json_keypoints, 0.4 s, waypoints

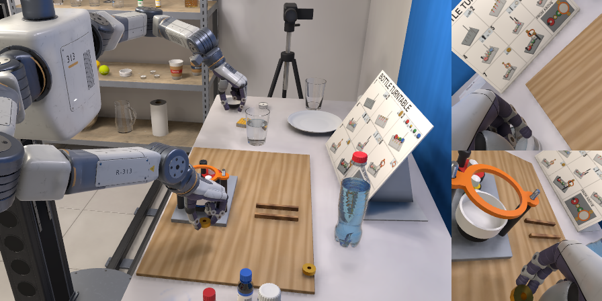R 468 -197 81, 0 0 -100, 64 77 0, 21, tips 15 28 124, 23 65 125, 6 64 125, -10 40 59, -21 40 54. L 470 308 153, 0 0 -100, -99 14 0, 14, tips 15 -26 124, 15 -68 126, 6 -43 74, -9 -40 66, -21 -39 59. Camera 632 -1004 689, -13 88 -46, 99 14 0
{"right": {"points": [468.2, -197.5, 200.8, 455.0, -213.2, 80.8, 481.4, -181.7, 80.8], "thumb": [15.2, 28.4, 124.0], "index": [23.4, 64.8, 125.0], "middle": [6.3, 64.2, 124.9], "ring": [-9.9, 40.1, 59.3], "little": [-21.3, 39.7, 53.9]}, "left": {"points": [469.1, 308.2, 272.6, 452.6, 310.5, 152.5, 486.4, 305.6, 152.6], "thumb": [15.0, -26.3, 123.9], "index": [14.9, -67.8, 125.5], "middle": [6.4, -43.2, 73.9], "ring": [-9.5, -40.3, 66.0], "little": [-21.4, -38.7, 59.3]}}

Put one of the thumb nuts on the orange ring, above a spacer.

{"right": {"points": [482.4, -130.3, 277.3, 478.9, -143.0, 157.3, 485.3, -118.2, 157.2], "thumb": [16.2, 43.9, 119.9], "index": [22.4, 56.2, 123.0], "middle": [6.3, 57.7, 122.3], "ring": [-9.8, 41.6, 56.7], "little": [-21.3, 40.6, 51.9]}, "left": {"points": [469.2, 308.4, 272.6, 452.5, 310.7, 152.6, 486.6, 305.8, 152.7], "thumb": [15.1, -27.0, 123.9], "index": [14.7, -67.5, 125.5], "middle": [6.3, -43.4, 73.3], "ring": [-9.5, -40.1, 65.7], "little": [-21.3, -38.7, 59.4]}}
